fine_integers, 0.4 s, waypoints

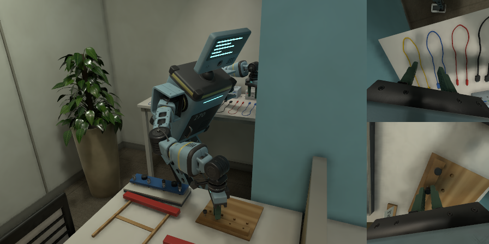R 604 -507 805, 0 0 -100, -79 62 0, 14. L 114 521 931, -1 1 -100, -99 13 1, 50. Base. Camera 1137 -1180 1547, -66 64 -38, 71 70 -5
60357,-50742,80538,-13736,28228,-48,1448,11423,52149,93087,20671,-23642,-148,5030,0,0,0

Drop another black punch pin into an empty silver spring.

59582,-50807,84298,-13560,28334,-114,660,11424,52147,93088,20630,-23785,-201,5030,0,3,0
